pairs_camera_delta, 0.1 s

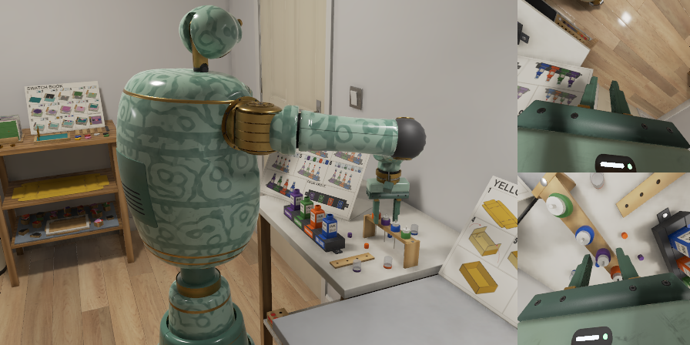R 369 135 1393, 3 94 34, -100 3 3, 44. L -61 -88 1805, 3 95 32, -70 -21 69, 24. Base. Camera 691, -3 -94 -33

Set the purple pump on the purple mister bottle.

R: position x=+0 y=+0 z=+0 grip=-40 | L: position x=+0 y=+0 z=+0 | base forward=+0 left=+0 turn_left=+0.0
